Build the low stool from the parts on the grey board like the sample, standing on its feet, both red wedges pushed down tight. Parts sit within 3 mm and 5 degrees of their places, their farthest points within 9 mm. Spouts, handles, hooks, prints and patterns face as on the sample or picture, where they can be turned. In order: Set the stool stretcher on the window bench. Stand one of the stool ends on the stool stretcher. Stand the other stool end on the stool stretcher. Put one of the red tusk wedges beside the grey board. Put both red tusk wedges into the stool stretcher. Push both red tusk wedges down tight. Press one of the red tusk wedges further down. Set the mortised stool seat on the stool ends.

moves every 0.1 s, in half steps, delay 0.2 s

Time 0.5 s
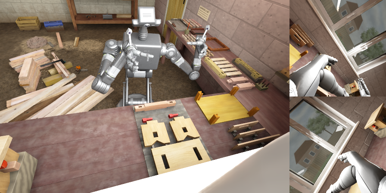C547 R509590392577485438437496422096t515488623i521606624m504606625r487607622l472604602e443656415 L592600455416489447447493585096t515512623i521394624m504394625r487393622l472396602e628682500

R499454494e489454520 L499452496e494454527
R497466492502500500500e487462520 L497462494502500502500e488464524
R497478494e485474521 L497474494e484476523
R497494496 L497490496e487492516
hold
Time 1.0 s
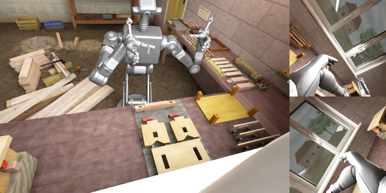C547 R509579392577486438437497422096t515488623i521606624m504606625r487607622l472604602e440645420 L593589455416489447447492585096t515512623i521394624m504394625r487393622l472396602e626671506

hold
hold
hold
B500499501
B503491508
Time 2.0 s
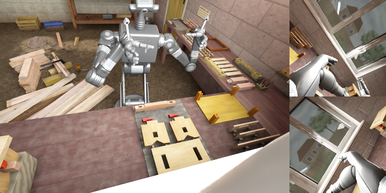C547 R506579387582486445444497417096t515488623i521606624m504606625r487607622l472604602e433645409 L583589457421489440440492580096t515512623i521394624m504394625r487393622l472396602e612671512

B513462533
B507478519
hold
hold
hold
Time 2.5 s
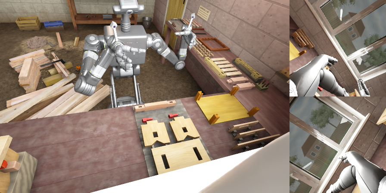C547 R501580379587486454453497412096t515488623i521606624m504606625r487607622l472604602e428645396 L571589456427489432433492573096t515512623i521394624m504394625r487393622l472396602e595672515

hold
hold
hold
hold
hold
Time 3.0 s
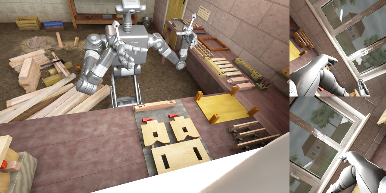C547 R502580380587486453452497412096t515488623i521606624m504606625r487607622l472604602e428645396 L572589457427489432433492574096t515512623i521394624m504394625r487393622l472396602e596671516

hold
hold
hold
Rm500499500
Ri498500500m500488501r500494501l500499500
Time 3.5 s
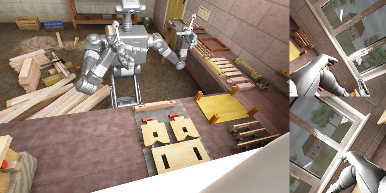C547 R502580380587486453453497412096t515488623i521606624m504606625r487607622l472604602e428645396 L573589458427489432433492574096t515512623i521394624m504394625r487393622l472396602e595672515

Ri496500500m500457488r500467498l502482507
Ri495500500m502443464r502439474l505451500
Rm502458455r502446453l507438474
Ri498500500m502482467r504472453l505458452
Rl503486463
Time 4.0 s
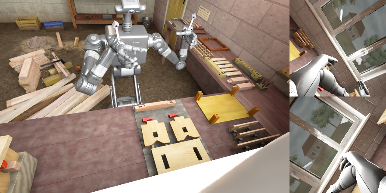C547 R502580380587486453453497412073t515488623i516605624m505548592r489546596l476553601e428645396 L573589458427489432433492574096t515512623i521394624m504394625r487393622l472396602e595672515

Rm500498493r500499492l500500484
Rr500500498l500501495
Rm500500497r500500498
Rr500500498l500501497 Li501500500r500507501l500501500
Rr500500498l501500499 Li502500500m501500500r500533498l502518507
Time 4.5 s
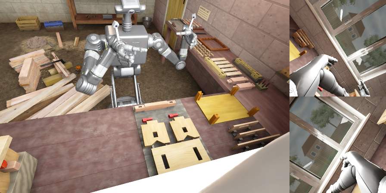C547 R502580380587486453453497412072t515488623i515606624m506543575r490540569l478539561e428645396 L573589458427489432433492574096t515512623i521394624m504394625r487393622l472396602e595672515

Rr500500498l501500499 Lm502500500r502561474l505549500
Rr500500498 Li502500500r502553453l507562474
Lr504528453l505542454
Lr502506474l503515462
Lr500501492l500499483
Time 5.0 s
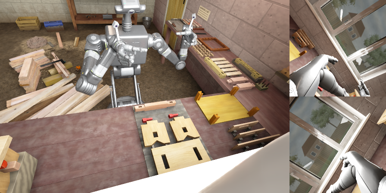C547 R502580380587486453453497412072t515488623i515606624m506544575r490540567l479539559e428645396 L573589458427489432433492574096t515512623i524395624m506394625r490459578l478462579e595672515

Lr500500495l501499494
R500502498500498502500t500505501i500496501 L499502492t500495501i500508501m500505500l500499496
R502510498501492508500 L497508480501502496500t500490501i500514501m500511500r500500497
R503520493503484516500t500505501i500496501 L496518462505504491500t500489501i500514500m500512500l500500499
R505530491504476522500t500504501i500495501 L494530440508506486500t500487500i500511500m500512500
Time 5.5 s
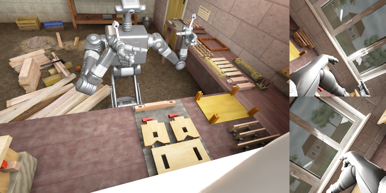C547 R503580380588488455454496411066t515492624i515602625m506544575r490540566l479539559e427645396 L573590456427489433433492574090t515507624i524403626m506399625r490460567l478461560e595672515

R506538489505472528500t500511502i500488502m500500498r500501498l500500499 L493540420509508484500t500488500i500512500m500512500
R508542488503470530500t500503501i500497501m500500499r500501500l500500501 L492548406511510482500t500488500i500512500m500512500
R510540488503470530500t500508501i500493501m500500498r500500498l500500499e442494506 L491550400511512480500t500487500i500505500m500512500
R510542488505468530500t500497499i500502499m500500501r500500501l500500501 L492552396512510478500t500495500i500505500m500505500
R510540488505468532500t500504500i500494500m500500499r500500499l500500499 L491554396512510478500t500497500m500505500
